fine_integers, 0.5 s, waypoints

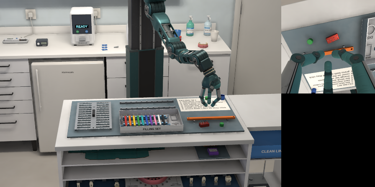R 696 93 134, 0 -2 -100, -80 -60 1, 21, tips 0 -18 152, 16 9 153, -17 10 152. Base. Camera 2624 -856 1139, -87 26 -41, 29 96 0
69638,9319,13377,27917,-13985,94,2079,0,-1843,15219,1605,927,15287,-1656,956,15218,0,0,0

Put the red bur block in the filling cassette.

69599,9258,9011,27910,-13990,83,2082,0,-1844,15215,1571,965,15291,-1691,919,15214,-9,0,2
